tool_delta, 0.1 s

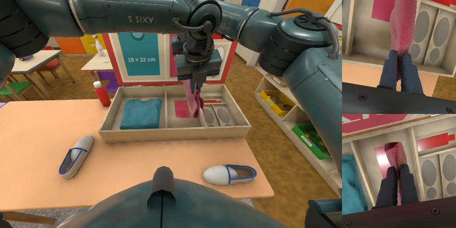R 70 233 519, 14 98 17, 99 -14 4, 7. L 81 233 349, 13 95 28, 99 -14 4, 8. Base. Head -3 45. Camera 446, 0 71 71, 100 0 0

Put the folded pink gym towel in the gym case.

R505504502500500500497 L505503503500500500497 B500500500 E501500
